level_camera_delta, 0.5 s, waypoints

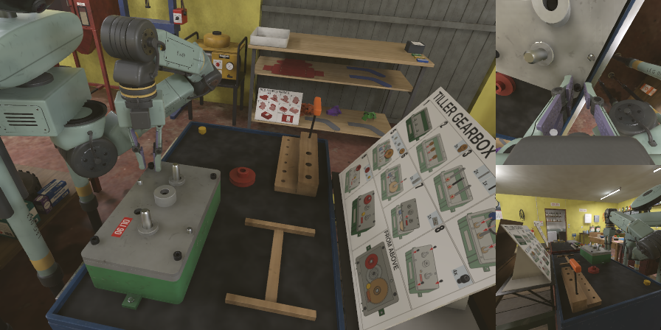R -191 373 526, -1 100 0, -97 -1 -23, 19. Base. Camera 480, 3 58 81, 100 -6 0

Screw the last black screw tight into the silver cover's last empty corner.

R500501500500450500501 B500500500
